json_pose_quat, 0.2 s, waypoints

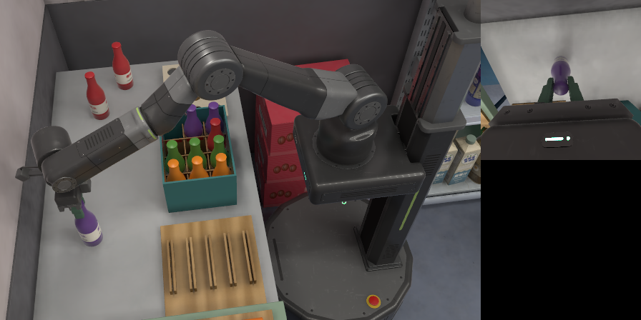R 740 131 142, 0 0 -100, 1 -100 0, 27. Base. Camera 453 873 1238, -8 -60 -79, -99 14 0
{"arm": {"position": [0.740, 0.131, 0.142], "rotation": [0.002, 1.000, 0.005, 0.000], "gripper": 0.027}, "base": [0.000, 0.000, 0.000]}

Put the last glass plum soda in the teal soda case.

{"arm": {"position": [0.740, 0.130, 0.144], "rotation": [-0.002, 1.000, 0.005, 0.000], "gripper": 0.000}}
